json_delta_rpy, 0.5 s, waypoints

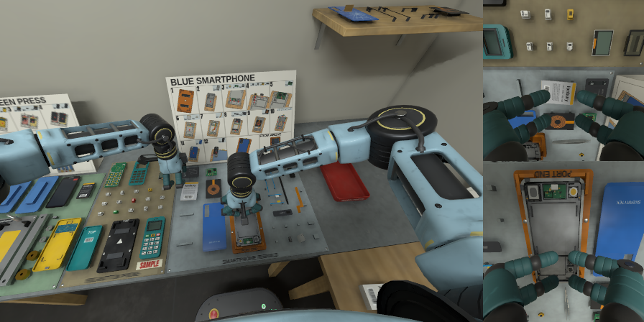R 386 -43 37, 1 0 -100, 2 100 0, 11, tips 19 -14 109, 19 14 110, -19 14 109, -19 -14 109. L 513 157 75, 0 0 -100, 100 -2 0, 31, tips 19 23 109, 19 -24 109, -19 -24 109, -19 24 109. Base. Head -8 50. Camera 131 -10 600, 64 -8 -77, -13 -99 0

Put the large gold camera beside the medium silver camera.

{"right": {"position": {"x": 26.6, "y": -12.5, "z": -1.8}, "rotation": {"roll": 0.0, "pitch": 0.2, "yaw": 7.0}, "grip": 0.12, "thumb": {"thumb_x": 0.0, "thumb_y": -1.0, "thumb_z": 0.0}, "index": {"index_x": 0.0, "index_y": 1.0, "index_z": -1.0}, "middle": {"middle_x": 0.0, "middle_y": 1.0, "middle_z": 0.0}, "ring": {"ring_x": 0.0, "ring_y": -1.0, "ring_z": 0.0}}, "left": {"position": {"x": -0.3, "y": 0.0, "z": -0.2}, "thumb": {"thumb_x": 0.0, "thumb_y": 0.0, "thumb_z": -0.1}, "index": {"index_x": 0.0, "index_y": -0.1, "index_z": -0.1}, "middle": {"middle_x": 0.0, "middle_y": -0.1, "middle_z": -0.1}, "ring": {"ring_x": 0.0, "ring_y": 0.1, "ring_z": -0.1}}, "base": {"forward": 0.1, "left": 0.0, "turn_left": 0.0}}
